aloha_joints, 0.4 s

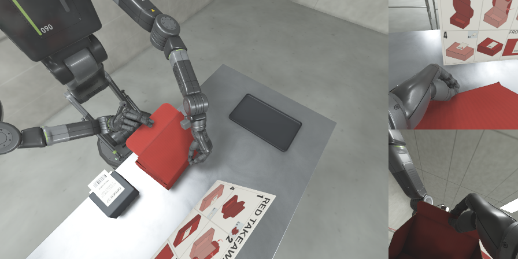R joints 50 27 -104 89 -87 -79 136, 487 -8 199, 90 42 -8, 8 1 100, 0, tips 15 40 123, 21 51 126, 5 51 124, -10 43 56, -22 42 51. L joints 64 9 -76 38 78 -38 46, 656 23 70, -11 -60 -80, -96 -14 24, 0, tips 15 -42 124, 24 -51 126, 7 -50 125, -10 -41 61, -21 -40 55. Torso joints 382. Base. Camera 822 -149 747, -32 36 -87, 74 67 0
[1.124, 0.165, -1.330, 0.659, 1.359, -0.657, 0.801, 0.00, 0.015, -0.042, 0.124, 0.024, -0.051, 0.126, 0.007, -0.050, 0.125, -0.010, -0.041, 0.061, -0.021, -0.040, 0.055, 0.867, 0.474, -1.811, 1.560, -1.520, -1.383, 2.370, 0.00, 0.015, 0.040, 0.123, 0.021, 0.051, 0.126, 0.005, 0.051, 0.124, -0.010, 0.043, 0.056, -0.022, 0.042, 0.051, 0.382, 0.000, 0.000, 0.000]

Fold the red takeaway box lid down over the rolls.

[1.124, 0.160, -1.328, 0.650, 1.364, -0.658, 0.793, 0.00, 0.017, -0.056, 0.118, 0.021, -0.043, 0.123, 0.005, -0.044, 0.122, -0.010, -0.041, 0.061, -0.021, -0.040, 0.055, 0.811, 0.357, -1.826, 1.257, -1.658, -1.502, 2.527, 0.00, 0.019, 0.064, 0.111, 0.019, 0.034, 0.119, 0.005, 0.041, 0.119, -0.010, 0.043, 0.056, -0.021, 0.041, 0.051, 0.382, 0.000, 0.000, 0.000]
